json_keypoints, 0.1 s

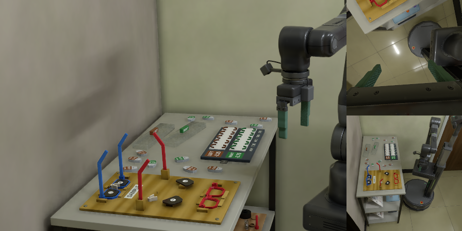R 98 326 249, 0 0 -100, 0 -100 0, 110. Base. Camera -558 1625 720, 61 -74 -29, -78 -62 -4
{"arm": {"points": [97.5, 326.0, 368.9, 97.6, 391.0, 248.9, 97.6, 261.0, 249.0]}, "base": [0.0, 0.0, 0.000]}

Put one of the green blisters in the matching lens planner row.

{"arm": {"points": [98.2, 325.9, 368.9, 98.3, 390.8, 248.9, 98.3, 260.8, 249.0]}, "base": [24.6, -30.1, 0.040]}
